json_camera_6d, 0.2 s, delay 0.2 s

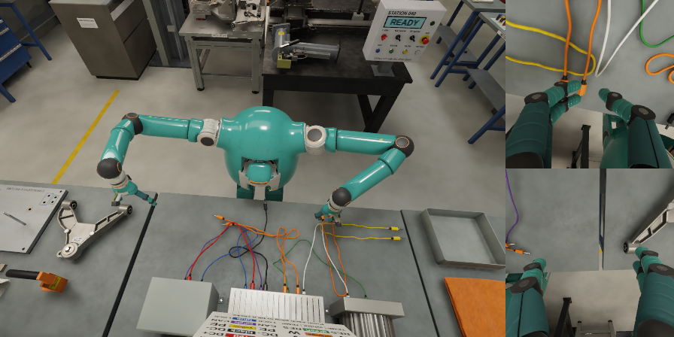R -485 138 1015, 0 59 81, -100 -6 4, 126, tips 0 -75 146, 12 74 147, -12 74 147. L 342 232 1155, -2 51 86, -99 10 -8, 25, tips 0 22 146, 12 -20 146, -12 -21 146. Base. Camera 1972, 0 -60 -80
{"right": {"position": [-0.485, 0.138, 1.015], "rotation": [-0.073, 0.805, -0.589, -0.997, -0.060, 0.042], "gripper": 0.126, "thumb": [0.000, -0.075, 0.146], "index": [0.012, 0.074, 0.147], "middle": [-0.012, 0.074, 0.147]}, "left": {"position": [0.342, 0.232, 1.155], "rotation": [0.132, 0.853, -0.505, -0.991, 0.104, -0.083], "gripper": 0.025, "thumb": [0.000, 0.022, 0.146], "index": [0.012, -0.020, 0.146], "middle": [-0.012, -0.021, 0.146]}, "base": [0.000, 0.000, 0.000]}

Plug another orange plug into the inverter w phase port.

{"right": {"position": [-0.485, 0.138, 1.015], "rotation": [-0.073, 0.805, -0.588, -0.997, -0.061, 0.041], "gripper": 0.126, "thumb": [0.000, -0.075, 0.146], "index": [0.012, 0.074, 0.147], "middle": [-0.012, 0.074, 0.147]}, "left": {"position": [0.357, 0.223, 1.198], "rotation": [-0.015, 0.860, -0.510, -1.000, -0.015, 0.005], "gripper": 0.025, "thumb": [0.000, 0.022, 0.145], "index": [0.012, -0.020, 0.146], "middle": [-0.012, -0.021, 0.146]}, "base": [0.000, 0.000, 0.000]}
